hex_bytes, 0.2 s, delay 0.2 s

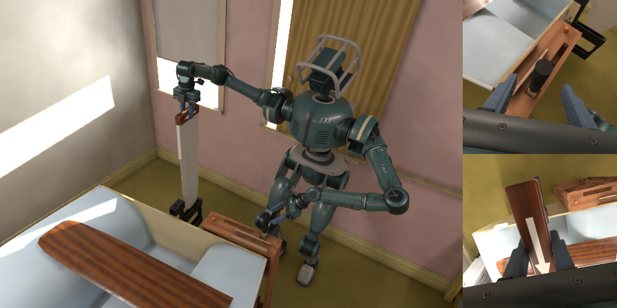R -170 703 1281, -2 100 -3, 89 0 -46, 30. L 227 1050 1021, -73 68 5, 6 0 100, 65. Base. Camera 1873, 2 58 82, 100 -4 0

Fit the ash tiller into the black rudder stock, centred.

8008018CF800800800FFE7FC7FA92C8008008008C4800800800
